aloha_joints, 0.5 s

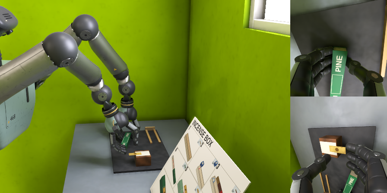R joints 123 -5 -115 104 -57 1 4, 515 103 91, 41 11 -91, -88 -23 -42, 33, tips 0 -26 145, 23 24 147, 0 25 147, -23 24 147. L joints 133 -13 146 117 34 20 -2, 471 345 28, 0 2 -100, 100 1 0, 22, tips 0 21 144, 23 -19 146, 0 -19 146, -23 -20 146. Torso joints 591. Base. Camera 705 -1079 637, -10 95 -28, 99 11 0
[2.317, -0.235, 2.551, 2.047, 0.594, 0.353, -0.040, 0.18, 0.000, 0.021, 0.144, 0.023, -0.019, 0.146, 0.000, -0.019, 0.146, -0.023, -0.020, 0.146, 2.155, -0.080, -2.013, 1.813, -0.992, 0.016, 0.067, 0.26, 0.000, -0.026, 0.145, 0.023, 0.024, 0.147, 0.000, 0.025, 0.147, -0.023, 0.024, 0.147, 0.591, 0.000, 0.000, 0.000]

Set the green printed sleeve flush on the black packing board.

[2.316, -0.233, 2.551, 2.046, 0.594, 0.353, -0.040, 0.20, 0.000, 0.022, 0.144, 0.023, -0.020, 0.146, 0.000, -0.020, 0.146, -0.023, -0.021, 0.146, 2.109, -0.096, -2.043, 1.786, -0.975, -0.018, 0.055, 0.26, 0.000, -0.026, 0.144, 0.023, 0.025, 0.147, 0.000, 0.025, 0.146, -0.023, 0.024, 0.147, 0.591, 0.000, 0.000, 0.000]
